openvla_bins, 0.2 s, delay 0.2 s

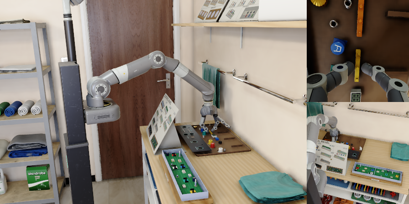R 381 186 2011, 11 96 27, 98 -14 12, 13, tips 0 -19 176, 30 124 158, 0 17 178, -30 123 159. Base. Camera 738, -4 -97 -26

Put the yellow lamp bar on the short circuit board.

128 128 128 128 128 128 8 128 132 128 128 128 128 128 125 128 128 128 128 128 128 128
